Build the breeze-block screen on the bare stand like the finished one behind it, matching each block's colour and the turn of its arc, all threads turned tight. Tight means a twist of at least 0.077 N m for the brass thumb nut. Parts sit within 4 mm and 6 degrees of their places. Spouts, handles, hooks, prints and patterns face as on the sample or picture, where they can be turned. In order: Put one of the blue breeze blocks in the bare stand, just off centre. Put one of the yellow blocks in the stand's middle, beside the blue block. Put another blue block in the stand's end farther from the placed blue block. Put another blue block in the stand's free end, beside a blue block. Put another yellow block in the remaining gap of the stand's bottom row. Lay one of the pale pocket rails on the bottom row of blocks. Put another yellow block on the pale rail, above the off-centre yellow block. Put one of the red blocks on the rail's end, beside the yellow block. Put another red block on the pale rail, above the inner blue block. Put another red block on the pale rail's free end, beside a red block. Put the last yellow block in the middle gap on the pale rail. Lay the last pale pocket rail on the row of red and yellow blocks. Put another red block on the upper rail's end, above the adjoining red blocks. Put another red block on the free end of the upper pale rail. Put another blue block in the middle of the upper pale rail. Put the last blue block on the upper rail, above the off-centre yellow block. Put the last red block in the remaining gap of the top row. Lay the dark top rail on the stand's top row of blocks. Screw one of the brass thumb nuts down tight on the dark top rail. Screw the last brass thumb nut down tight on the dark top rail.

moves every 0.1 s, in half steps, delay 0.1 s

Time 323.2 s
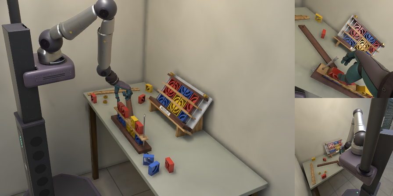C527 R474696638501600501588499548035t515522625i524572625m506572625r490540565l478539559e457562595

R567482599501482499500
R559498617500484497500
R549510626500488497500
R541520632500490497500
R534524634501492499500
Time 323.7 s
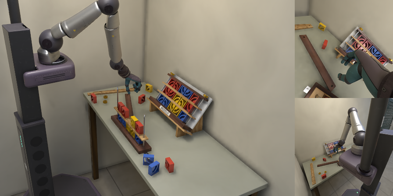C527 R488694660501600501582498558035t515522625i524572625m506572625r490541566l478539559e458559610

R529524633501494499500
R528524634500494500500
R529522636501494499500
R529520636501494499500
R531520634501494499500
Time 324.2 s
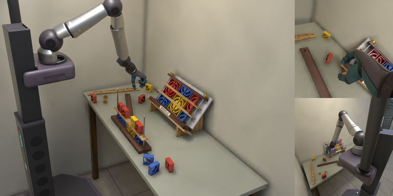C527 R495699688501600502579498562035t515522625i524572625m506572625r490541566l478539559e460566634

R532520633
R532522633500496500500
R532524633501496499500
R532526633500494497500
R531530631
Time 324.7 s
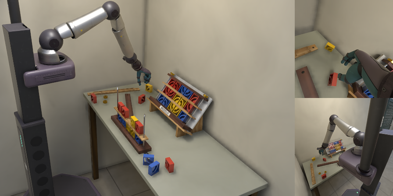C527 R502705716501600502577498564035t515522625i524572625m506572625r490541566l478539559e455576658

R531534631501496499500
R530538629501496499500
R530542623501496499500
R525542608501494499500
R516540584501494499500
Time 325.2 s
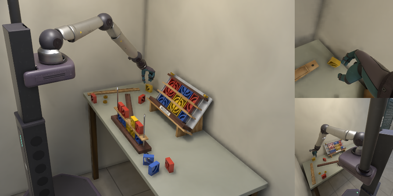C527 R510713743501600502574498567035t515522625i524572625m506572625r490541566l478539559e443596680

R510534555
R504522525
R502510507
R501502499501500499500
hold
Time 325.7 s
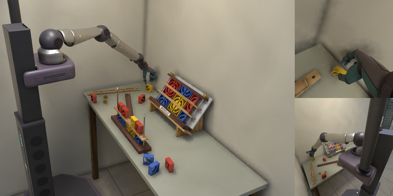C527 R511718753502600502573498569035t515522625i524572625m506572625r490541566l478539559e438615685

hold
hold
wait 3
R501496493
hold
hold
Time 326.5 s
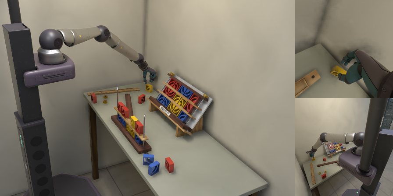C527 R512718753502600502573497569035t515522625i524572625m506572625r490541566l478539559e438615685

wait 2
R500504497500498500500
R500512497
R498524496
R500530497501498499500t500506500i500495500m500495500
R498530496
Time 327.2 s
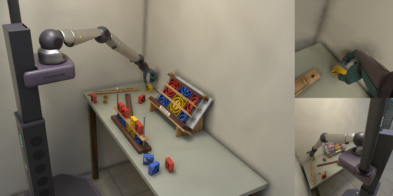C527 R512720753502600502572497569035t515522625i524572625m506572625r490541566l478539559e439617684

R500522497t500506500i500495500m500495500
R497512497t500505500i500495500m500495500
R499504499t500501500i500499500m500499500
Rt500506498i500497499m500498499r500500499
R498500496t501510497i499496498m500497498r500500497l501500497
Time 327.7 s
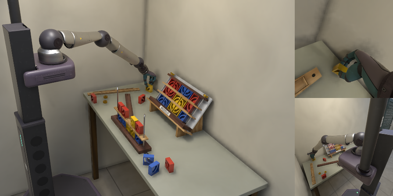C527 R512725753503600502572496570021t515529625i524565626m506565625r490541566l478539559e439622683

Rt501511497i499494499m500495499
Rm500495499r500500497
Rr500500497l501500498
Rl500500498
Rr500500497l500500498
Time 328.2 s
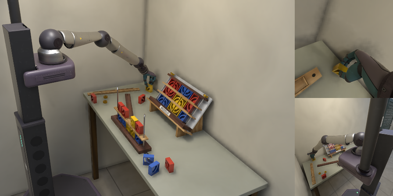C527 R512725753503600502572496570018t515531624i523564626m507564625r490540561l479539555e439622683

Ri500495498l500500498
Rr500501497l500501498
R497500497
hold
Rr499501498l500501499
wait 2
R500488497
R500476494
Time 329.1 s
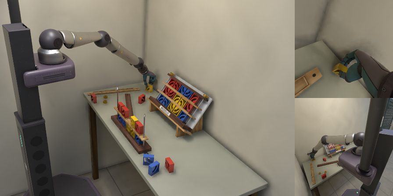C527 R512725753503600502572496570018t515531624i524564625m507564625r490542556l478541552e439622683

R499464486
R497456470500502500500
R491448438
R485444409500504500500
R477440384500504500500
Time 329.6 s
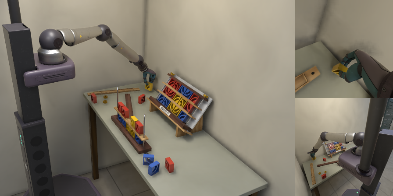C527 R511719749503600502572496569018t515531624i524564625m507564625r490542556l478541552e440611683

R474442373500504500500
R471446367499506501500
R472450363500506503500
R470454362500506503500e555418378
R473456359500506503500e549430372
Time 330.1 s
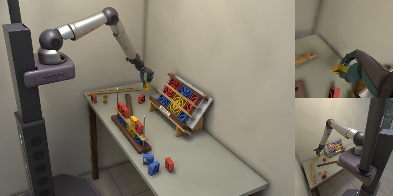C527 R506708724503600502575496566018t515531624i524564625m507564625r490542556l478541552e453584665

R473458359499508501500e538438376
R474462357500508500500e527444379
R473464359500508500500t502510498m499495498r500501499l500501499e520450381
R473466359500508500500e511454382
R475464360499508501500
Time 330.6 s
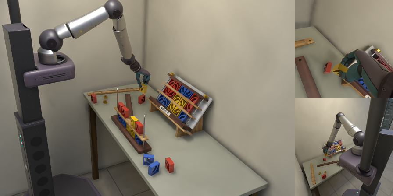C527 R500699695503600502578496562018t515531624i524564625m507564625r490542556l478542551e461570638

R475464360499510501500
R475462360499510501500
R475460360500510500500
R475460360500508500500
R475462360501508501500
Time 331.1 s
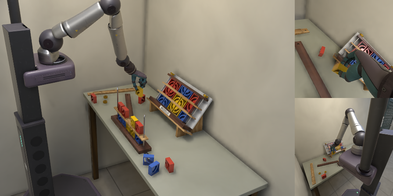C527 R495691666503600502582496557018t516531624i524564625m506564625r490543555l478542551e459560614

R475464360501508501500
R473468359500508500500
R473474359500508500500
R473484359499508501500
R475494363499508501500e428506370
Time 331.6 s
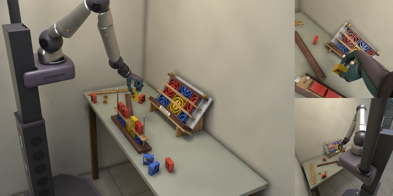C527 R489684637504600502585496552018t516531624i524564625m506564625r490543555l478542551e448553587

R475506371499506501500t500510497i499495499e432518378
R478520401500506500500e450530402
R484526430e472532435
R491524465500504500500
R496516483
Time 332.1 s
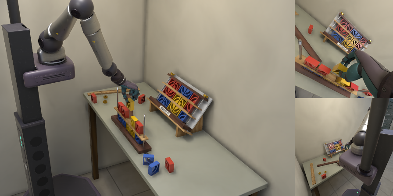C527 R484686613503600502588496548018t515531624i524564625m506564625r490543555l478542551e436557565

hold
hold
hold
R499498501
hold
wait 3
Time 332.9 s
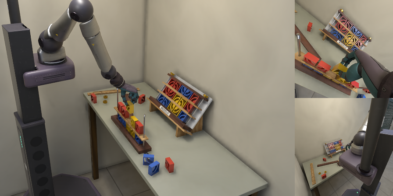C527 R484688611503600501588497547018t515531624i524564625m506564625r490543555l478542551e436558563

R499500504
R498500506
hold
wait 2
R499506499
R499518499497500500500
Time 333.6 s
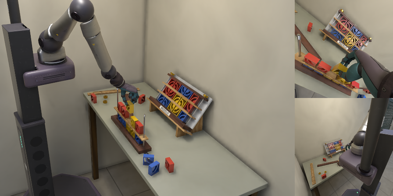C527 R484688611503600501588497547018t515531624i524564625m506564625r490543555l478542551e437558564

R499538499
R497556500496500502500
R497560500
R497556500
R500542500
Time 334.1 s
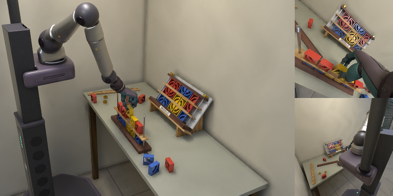C527 R484696611502600500588498547018t515531624i524564625m506564625r490543555l478542551e443565565

R499530501
R497520500
R497516500
R497510500
R499508501t500507498i499496499m500497499
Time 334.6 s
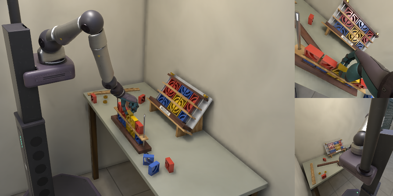C527 R484703611502600499588498547018t515531624i524564625m506564625r490543555l478542551e446571564

Rt500502500i500499500m500499500
R497502500t500499500i500501500m500501500
R497500500t500497500i500503500m500503500
Rt500495500i500505500m500505500
Rt500492500i500507500m500508500r500499504l501498503
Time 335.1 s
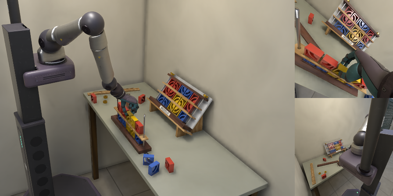C527 R484704611502600499588498547022t515529625i524565625m506565625r490543555l478542551e447572564

Rt500494500i500505500m500505500l501497505
Rr500498507l501497505
Rr500499504l500499505
R497494500
R497486500r500500502l500500503
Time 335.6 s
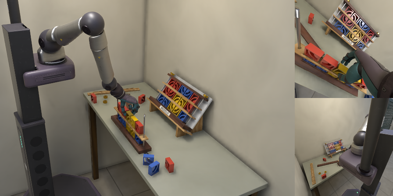C527 R484705611502600499588498547035t515522624i524572625m506572625r490540562l478539556e447572564

R497476500r500500502
R499470501r500500502
R499474501r500500502
hold
hold
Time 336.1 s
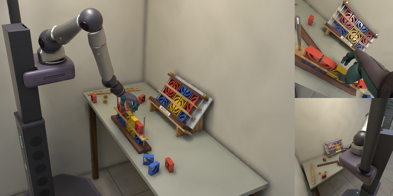C527 R484700611502600499588498547035t515522624i524572625m506572625r490540565l478539559e445568565

hold
R499498499
hold
hold
Rt500497500i499505501m500496498
Rt500487502i497516502m499483487
